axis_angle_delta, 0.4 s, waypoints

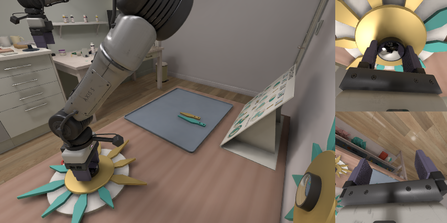R 553 -80 319, 0 0 -100, 0 -100 0, 94. L 335 483 46, 0 0 -100, 23 97 0, 55. Base. Camera 188 863 451, -21 -83 -52, -97 23 2

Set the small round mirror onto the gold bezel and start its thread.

right position: 0.0 -0.1 0.0
left position: 0.0 -0.2 -0.3; rotation: 0.00 0.00 -1.00 16.7; gripper: 4.5
base: 0.0 0.0 0.0
